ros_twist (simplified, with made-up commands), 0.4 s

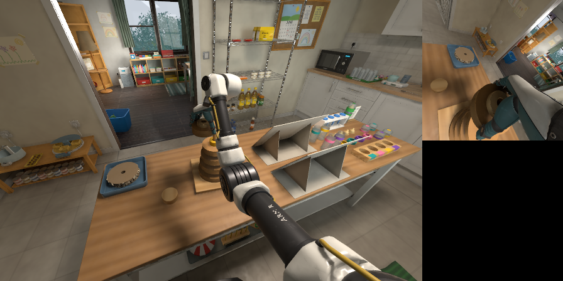R 633 -194 347, 0 0 -100, 80 60 0, 96, tips 16 -14 122, 21 108 123, 4 102 126, -13 99 122, -27 98 106. Base. Head -20 36. Camera 83 -33 706, 75 -28 -60, -34 -94 0

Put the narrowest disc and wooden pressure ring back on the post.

twist: {linear: {x: 0.041, y: -0.123, z: -0.026}, angular: {x: 0.00, y: -0.01, z: 0.02}}
gripper: {position: 0.090}
thumb: {thumb_x: 0.000, thumb_y: 0.000, thumb_z: 0.000}
index: {index_x: 0.000, index_y: 0.000, index_z: 0.000}
middle: {middle_x: 0.000, middle_y: 0.000, middle_z: 0.000}
ring: {ring_x: 0.000, ring_y: 0.000, ring_z: 0.000}
little: {little_x: 0.000, little_y: 0.000, little_z: 0.000}
cmd_vel: {linear: {x: 0.000, y: 0.000}, angular: {z: 0.000}}
head: {pan: 0.00, tilt: 0.00}
